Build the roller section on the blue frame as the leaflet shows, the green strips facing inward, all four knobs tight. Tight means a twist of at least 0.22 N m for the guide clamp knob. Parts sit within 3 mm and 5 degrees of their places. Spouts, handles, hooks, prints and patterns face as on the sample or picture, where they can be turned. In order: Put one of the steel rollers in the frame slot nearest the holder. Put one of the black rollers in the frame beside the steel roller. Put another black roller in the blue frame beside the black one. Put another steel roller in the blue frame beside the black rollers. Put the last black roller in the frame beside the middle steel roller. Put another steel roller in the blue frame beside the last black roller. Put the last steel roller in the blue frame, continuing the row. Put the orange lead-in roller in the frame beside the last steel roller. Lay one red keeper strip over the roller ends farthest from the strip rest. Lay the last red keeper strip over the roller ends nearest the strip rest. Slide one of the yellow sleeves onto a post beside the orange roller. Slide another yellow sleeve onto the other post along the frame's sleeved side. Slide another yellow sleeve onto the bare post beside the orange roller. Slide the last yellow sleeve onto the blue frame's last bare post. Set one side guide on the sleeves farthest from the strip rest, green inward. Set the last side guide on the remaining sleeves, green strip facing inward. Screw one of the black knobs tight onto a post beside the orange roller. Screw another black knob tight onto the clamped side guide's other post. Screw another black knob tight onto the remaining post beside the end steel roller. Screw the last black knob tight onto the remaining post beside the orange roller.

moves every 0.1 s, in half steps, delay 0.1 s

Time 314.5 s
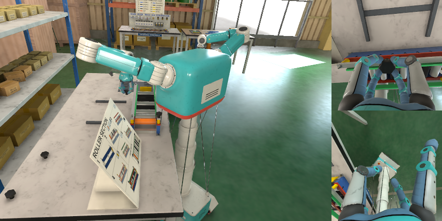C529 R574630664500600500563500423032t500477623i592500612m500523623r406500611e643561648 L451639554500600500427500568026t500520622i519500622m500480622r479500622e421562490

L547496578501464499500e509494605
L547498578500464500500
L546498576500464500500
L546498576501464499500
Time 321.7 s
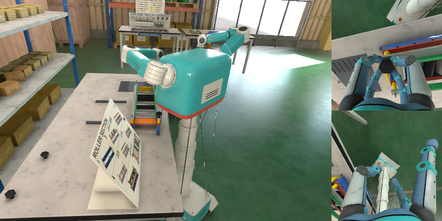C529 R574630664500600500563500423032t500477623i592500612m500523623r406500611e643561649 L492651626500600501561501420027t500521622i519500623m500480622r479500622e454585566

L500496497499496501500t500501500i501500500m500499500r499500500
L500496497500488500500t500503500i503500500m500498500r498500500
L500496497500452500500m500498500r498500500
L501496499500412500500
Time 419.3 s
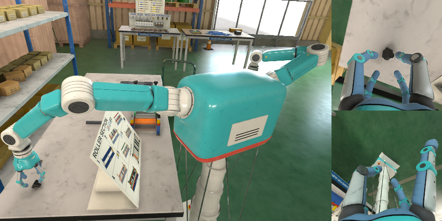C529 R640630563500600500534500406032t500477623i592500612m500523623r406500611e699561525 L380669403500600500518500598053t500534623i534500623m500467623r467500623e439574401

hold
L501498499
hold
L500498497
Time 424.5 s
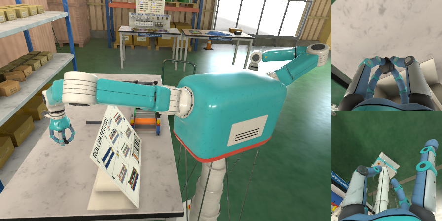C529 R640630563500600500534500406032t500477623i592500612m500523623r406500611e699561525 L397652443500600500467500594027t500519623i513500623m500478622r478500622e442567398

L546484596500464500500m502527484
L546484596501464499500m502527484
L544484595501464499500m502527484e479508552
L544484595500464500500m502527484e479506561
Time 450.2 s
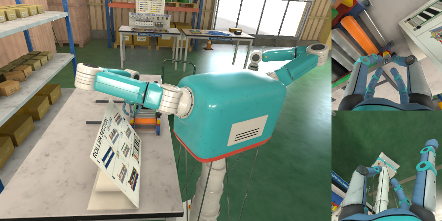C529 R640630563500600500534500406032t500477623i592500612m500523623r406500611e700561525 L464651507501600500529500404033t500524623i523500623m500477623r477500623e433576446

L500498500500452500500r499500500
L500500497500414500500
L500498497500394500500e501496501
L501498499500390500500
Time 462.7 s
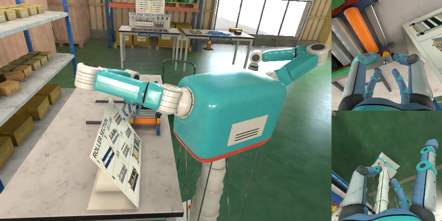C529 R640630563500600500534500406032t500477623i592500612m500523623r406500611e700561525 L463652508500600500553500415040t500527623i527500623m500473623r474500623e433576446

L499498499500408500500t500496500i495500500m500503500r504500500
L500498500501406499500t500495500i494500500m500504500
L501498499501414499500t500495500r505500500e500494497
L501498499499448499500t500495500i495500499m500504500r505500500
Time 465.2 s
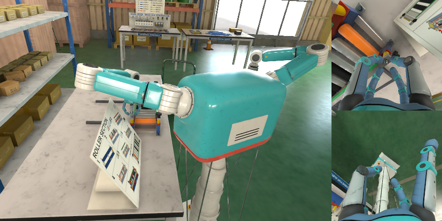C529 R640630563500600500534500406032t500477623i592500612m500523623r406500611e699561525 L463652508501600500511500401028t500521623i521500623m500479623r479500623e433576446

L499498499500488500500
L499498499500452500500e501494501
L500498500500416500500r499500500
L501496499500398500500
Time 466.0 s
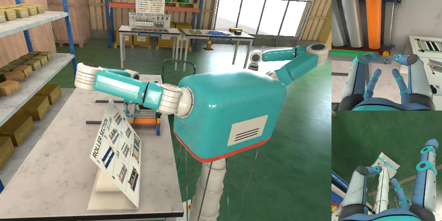C529 R640630563500600500534500406032t500477623i592500612m500523623r406500611e699561525 L463652507501600500586499449040t500526623i527500623m500473623r473500623e433576446

L500498497500392500500
L500498497500392500500e501496501
L501498499500394500500
L500496500500394500500
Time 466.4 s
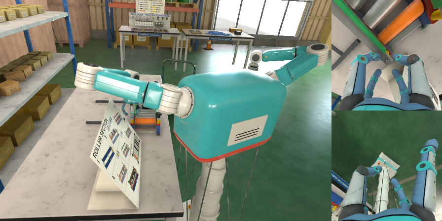C529 R640630563500600500534500406032t500477623i592500612m500523623r406500611e700561525 L463652507501600500597499525040t500526623i527500623m500473623r473500623e433575446

L500496500500392500500
L500498500500392500500e500496500
L501498499500394500500
L501498499500394500500
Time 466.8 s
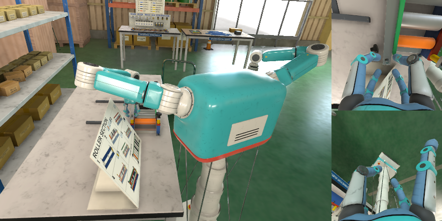C529 R640630563500600500534500406032t500477623i592500612m500523623r406500611e700561525 L463652508500600500550500586040t500526623i527500623m500473623r473500623e433575446

L501498499500392500500
L500498500501392499500e501494501
L500496500501394499500
L500496500499394499500
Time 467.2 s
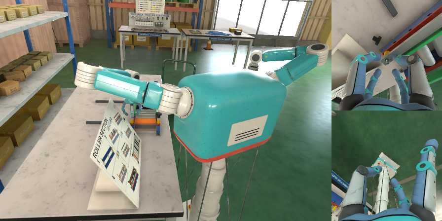C529 R640630563500600500534500406032t500477623i592500612m500523623r406500611e700561525 L463652508500600501474500597040t500526623i527500623m500473623r473500623e433575446

L500498497499394499500t500495500i496500500m500503500r504500500
L500498497499392499500i495500500m500504500r505500500
L501498499500400500500t500495500
L500498500500440500500t500496500i495500500m500504500r505500500e503496506
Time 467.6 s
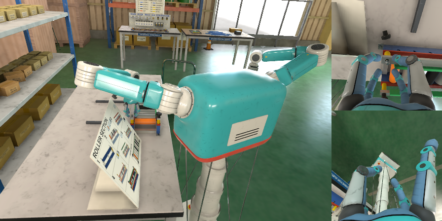C529 R640630563500600500534500406032t500477623i592500612m500523623r406500611e699561525 L463652507501600500414501550035t500523623i524500623m500475623r476500623e433575446

L501498499500490500500t500496500i495500500m500504500r505500500
L501496499500546500500m500504500
L501496499500586500500m500504500
L499498499501602501500t500495498i494500497m500506498r506500497
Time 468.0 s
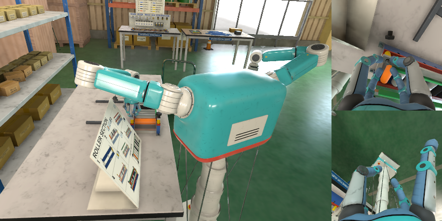C529 R640630563500600500534500406032t500477623i592500612m500523623r406500611e699561525 L464652508501600500405501532027t500519623i520500623m500479623r480500623e433574446

L500498500501606501500t500499500i499500500m500502500r501500500
L500498500500608500500t500501500e501498504
L501498499500606500500t500502501
L501498499501606501500
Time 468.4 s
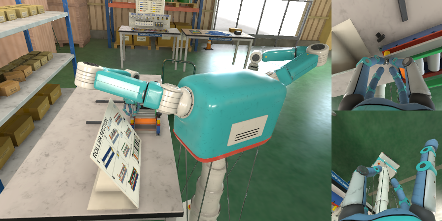C529 R640630563500600500534500406032t500477623i592500612m500523623r406500611e699561525 L463652508501600500462500592020t500516623i517500622m500483622r483500622e433575446

L500498497501600501500
L500496500500564500500
L500496500500524500500
hold
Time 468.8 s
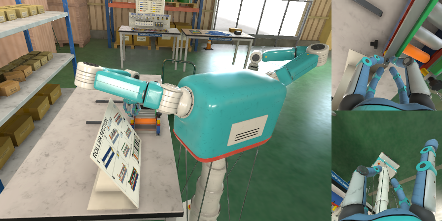C529 R640630563500600500534500406032t500477623i592500612m500523623r406500611e699561525 L463652508501600500526500597022t500518623i517500623m500482623r483500623e433575446

hold
L500498497500542500500
L501498499500586500500e500496500
L501498499501604501500
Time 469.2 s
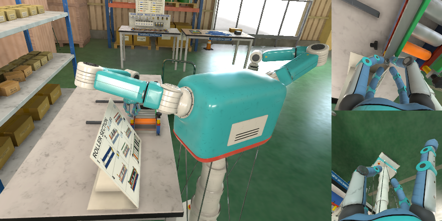C529 R640630563500600500534500406032t500477623i592500612m500523623r406500611e699561525 L463652508501600500539500592022t500518623i517500623m500482623r483500623e433575446

L500498500501606501500
L500498500500606500500
L500498500500606500500
L501498499500608500500e500498500
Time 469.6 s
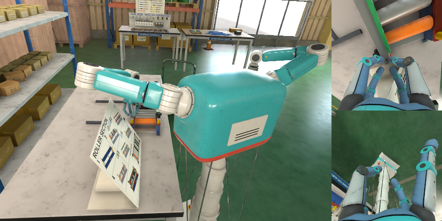C529 R640630563500600500534500406032t500477623i592500612m500523623r406500611e699561525 L463652508500600500592499539022t500518623i517500623m500482623r483500623e433576446

L500496497500600500500
L501496499500564500500
hold
hold
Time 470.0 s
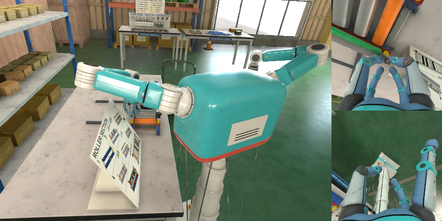C529 R640630563500600500534500406032t500477623i592500612m500523623r406500611e699561525 L464652507501600500597499474022t500518623i517500623m500482623r483500623e433576446

hold
L499498499501544501500
L499498499501588501500
L501498499500604500500e500498500
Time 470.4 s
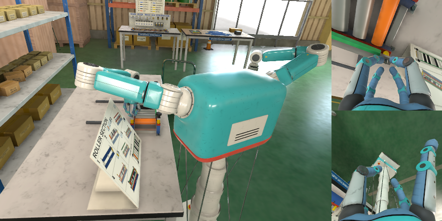C529 R640630563500600500534500406032t500477623i592500612m500523623r406500611e699561525 L463652508500600500592500461022t500518623i517500623m500482623r483500623e433576446

L501498499500606500500
L500496500500606500500
L500498500500606500500
L501498499501608501500
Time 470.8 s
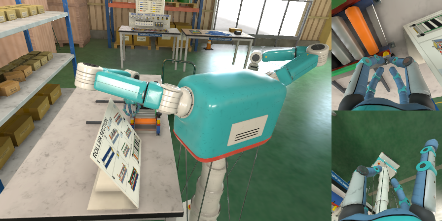C529 R640630563500600500534500406032t500477623i592500612m500523623r406500611e699561525 L463652508501600500539500408022t500518623i517500623m500482623r483500623e433576446

L501498499501600501500e501494501
L501496499500562500500
L500496500500524500500
hold
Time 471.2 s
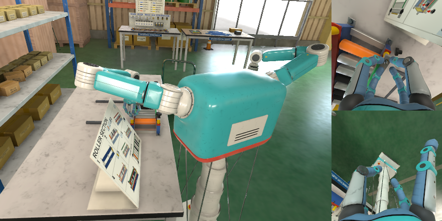C529 R640630563500600500534500406032t500477623i592500612m500523623r406500611e700561525 L464652508501600500474500403022t500518623i517500623m500482623r483500623e433575446

hold
L501498499500496500500t500504500i505500500m500496500r496500500
Lt500509500i510500500m500491500r491500500
L500498497500496500500i509500500r491500500
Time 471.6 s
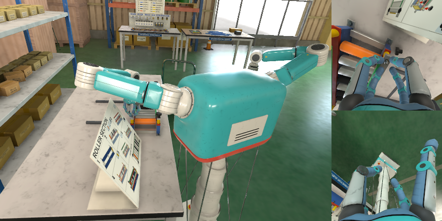C529 R640630563500600500534500406032t500477623i592500612m500523623r406500611e700561525 L464652508501600500473500404023t500518623i518500623m500482623r482500623e433576446

L499498499500488500500
L500498500500452500500
L500496500500416500500
L501496499500398500500
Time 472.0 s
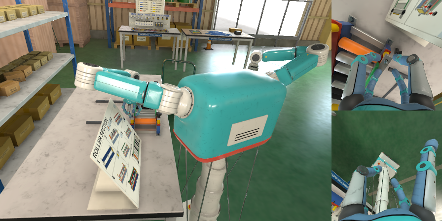C529 R640630563500600500534500406032t500477623i592500612m500523623r406500611e700561525 L463652508501600500489500401039t500526623i526500623m500474623r474500623e433576446

L501498499499394499500
L501498499499392499500
L499498499500392500500e501494501
L500498500500394500500
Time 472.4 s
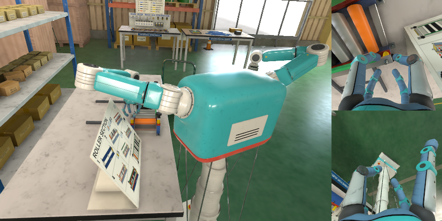C529 R640630563500600500534500406032t500477623i592500612m500523623r406500611e700561525 L464652508501600500561499421040t500527623i527500623m500473623r473500623e433576446

L501496499500394500500
L501498499500394500500
L499498499500392500500
L500498500500392500500e500494500
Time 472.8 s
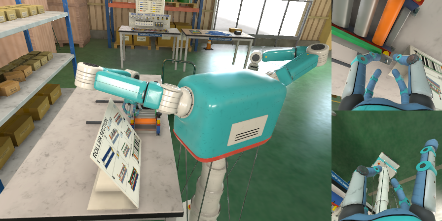C529 R640630563500600500534500406032t500477623i592500612m500523623r406500611e699561525 L464652508500600500599500487040t500527623i527500623m500473623r473500623e433576446

L501496499500392500500
L501496499500394500500
L501498499500394500500
L499498499500392500500e501496501
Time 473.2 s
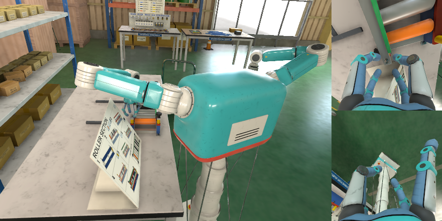C529 R640630563500600500534500406032t500477623i592500612m500523623r406500611e699560525 L464652508500600500579500561040t500527623i527500623m500473623r473500623e433575446

L501498499501394499500
L501498499501394499500
L501498499499392499500
L499496499499392499500e503498506
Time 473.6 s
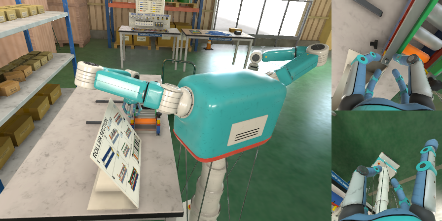C529 R640630563500600500534500406032t500477623i592500612m500523623r406500611e699561525 L464652508501600501513499599040t500527623i527500623m500473623r473500623e433575446

L500496500500394500500t500495500i496500500m500504500r504500500
L500498500500394500500i495500500r505500500
L501498499500400500500t500494500m500504500
L501498499500440500500t500495500i495500500m500504500r505500500
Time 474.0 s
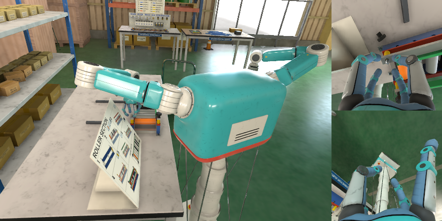C529 R640630563500600500534500406032t500477623i592500612m500523623r406500611e700561525 L463652508501600500439500579034t500523623i524500623m500475623r476500623e433575446

L501498499500490500500t500496500i495500500m500504500r505500500
L500498500500546500500m500504500e500496500
L500496500500586500500t500497499i497500499m500503499r503500499
L500496500500602500500t500492497i490500496m500510496r510500496
